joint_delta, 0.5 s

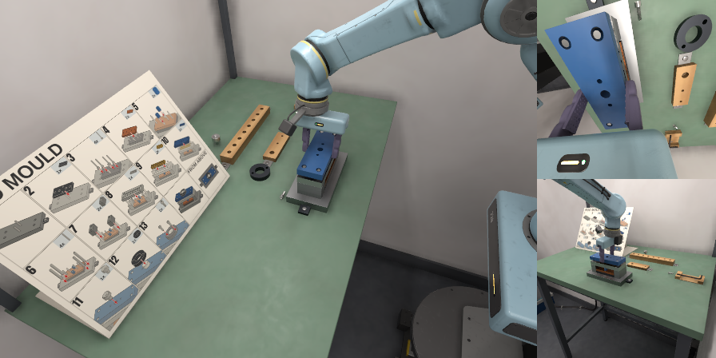R joints -18 39 -28 90 12 70 48, 614 39 97, -1 17 -99, 100 1 0, 56. Torso joints 515. Camera 440 576 570, 33 -62 -71, -91 -41 -6

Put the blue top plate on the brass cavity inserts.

R500501500500500500500515
